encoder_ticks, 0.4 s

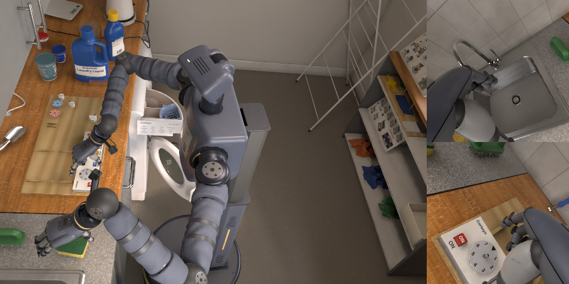R joints 70 43 -93 119 34 -65 68, 487 -85 77, 1 1 -100, 94 35 2, 71, tips 15 -12 123, 16 106 124, 6 44 77, -10 40 66, -21 39 60. L joints 81 72 -42 108 79 -98 29, 489 388 402, 0 0 -100, -100 0 0, 96, tips 15 12 123, 21 -106 124, 4 -106 125, -13 -107 122, -28 -104 102. Torso joints 825. Base. Camera 323 920 1431, -21 -62 -76, -98 17 13
2849,2535,989,3406,2439,1312,2818,71,15,-12,123,16,106,124,6,44,77,-10,40,66,-21,39,60,2974,2869,1574,3272,2948,936,2380,96,15,12,123,21,-106,124,4,-106,125,-13,-107,122,-28,-104,102,825,0,0,2048

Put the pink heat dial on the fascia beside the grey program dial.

2850,2557,991,3401,2449,1333,2799,61,15,0,124,15,92,125,6,44,75,-10,40,66,-21,39,60,2975,2868,1574,3273,2947,935,2381,96,15,12,123,21,-106,124,4,-106,125,-13,-107,122,-28,-104,102,825,0,0,2048
